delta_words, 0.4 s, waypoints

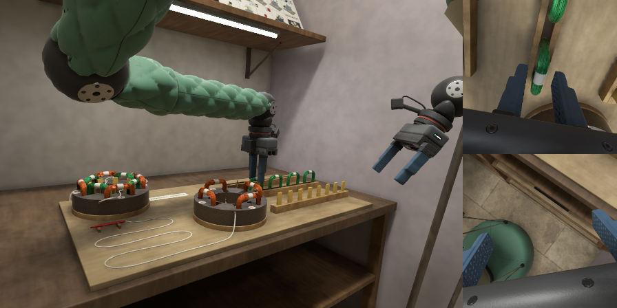R 368 121 637, -54 84 5, 10 1 99, 110. L 88 197 840, 0 100 -1, 59 -1 -81, 28. Base. Camera 1115, 1 15 99, 100 -6 0

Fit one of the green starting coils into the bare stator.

R right 0 L down 1 tipaway 0 close 28 B500500500
